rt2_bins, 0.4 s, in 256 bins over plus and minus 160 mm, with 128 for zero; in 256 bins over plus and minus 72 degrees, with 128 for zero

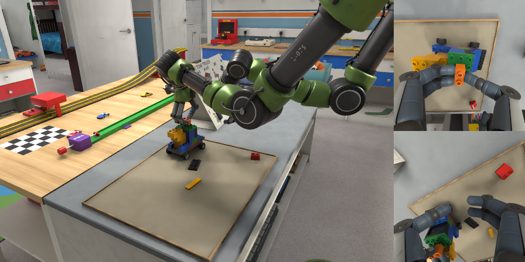R 552 1 118, 0 0 -100, -98 21 0, 26, tips 0 -22 129, 12 21 130, -12 21 131. L 646 108 124, -1 0 -100, 10 -100 0, 12, tips 0 15 129, 12 -14 130, -12 -14 131. Base. Camera -46 802 533, 62 -67 -41, -74 -67 -3

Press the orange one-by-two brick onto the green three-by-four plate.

0 128 128 128 128 128 128 203 128 128 128 128 128 128 128 128 128 128 128 125 128 128 129 255 128 128 128 128 128 128 128 129 127 128 128 128
